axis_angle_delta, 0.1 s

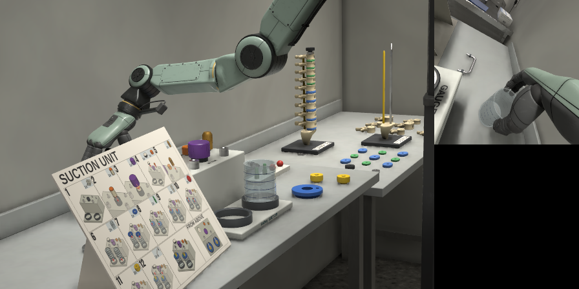R 705 10 102, 0 -1 -100, 60 80 0, 75, tips 20 9 148, 31 103 150, 8 103 150, -13 48 80. Base. Camera -186 1564 568, 35 -91 -22, -93 -35 -4

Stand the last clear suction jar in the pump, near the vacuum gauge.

position: 0.0 0.0 0.0; gripper: 6.0; thumb: 0.0 0.6 0.0; index: 0.0 -0.2 0.0; middle: 0.0 -0.2 0.0; ring: 0.0 0.0 -0.1
base: 0.0 0.0 0.0
